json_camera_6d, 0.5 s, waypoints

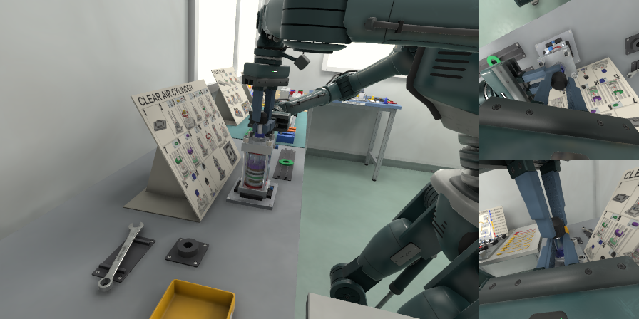R 53 -79 696, -32 33 -89, -95 -18 27, 15. L 55 -108 680, -9 93 36, -75 18 -63, 27. Base. Camera 1143, 7 -93 -37
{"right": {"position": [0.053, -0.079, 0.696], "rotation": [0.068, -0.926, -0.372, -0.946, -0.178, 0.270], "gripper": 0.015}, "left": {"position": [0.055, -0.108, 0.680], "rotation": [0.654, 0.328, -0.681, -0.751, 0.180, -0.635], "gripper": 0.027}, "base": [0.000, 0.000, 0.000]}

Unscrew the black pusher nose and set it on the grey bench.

{"right": {"position": [0.054, -0.080, 0.695], "rotation": [0.069, -0.927, -0.370, -0.946, -0.178, 0.270], "gripper": 0.000}, "left": {"position": [0.055, -0.108, 0.680], "rotation": [0.977, 0.152, -0.151, -0.196, 0.346, -0.918], "gripper": 0.000}, "base": [0.000, 0.000, 0.000]}
